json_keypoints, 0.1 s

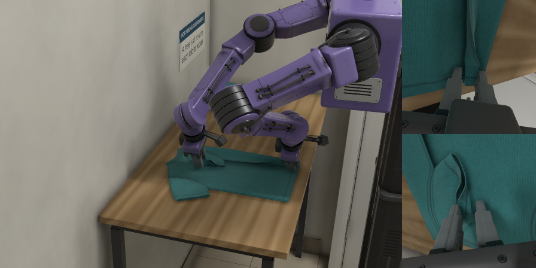R 465 32 30, -4 -43 -90, 7 90 -44, 22. L 190 -23 28, -4 -56 -83, -6 -83 56, 22. Base. Camera 144 1452 842, 20 -87 -45, -97 -22 1
{"right": {"points": [470.0, 83.7, 138.1, 464.0, 13.0, 39.1, 466.7, 50.4, 21.0]}, "left": {"points": [194.6, 44.6, 127.4, 188.7, -39.8, 39.7, 191.4, -5.5, 16.4]}, "base": [0.0, 0.0, 0.000]}

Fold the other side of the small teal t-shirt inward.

{"right": {"points": [470.7, 95.0, 145.3, 465.3, 32.6, 40.8, 468.1, 71.3, 25.8]}, "left": {"points": [194.9, 57.5, 136.0, 189.5, -19.4, 41.7, 192.3, 16.7, 21.3]}, "base": [-0.1, 0.0, 0.000]}
